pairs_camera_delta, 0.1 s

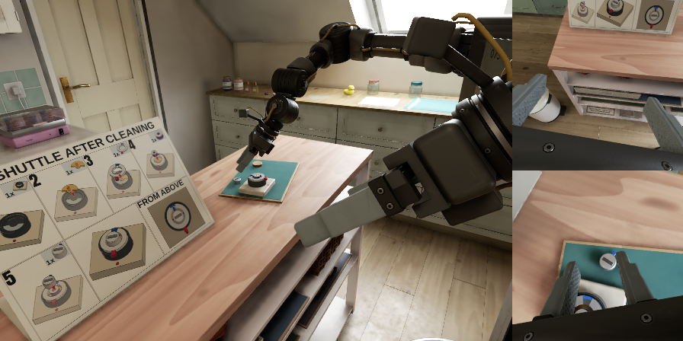R -46 -19 972, -59 74 33, -1 -42 91, 42. L 80 36 299, -66 46 59, 59 -18 79, 110. Base. Camera 1318, -5 -91 -42

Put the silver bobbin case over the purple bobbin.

R: position x=-14 y=+12 z=+15 rotation rx=-0.1 ry=-0.3 rz=+0.6 | L: position x=+0 y=+0 z=+0
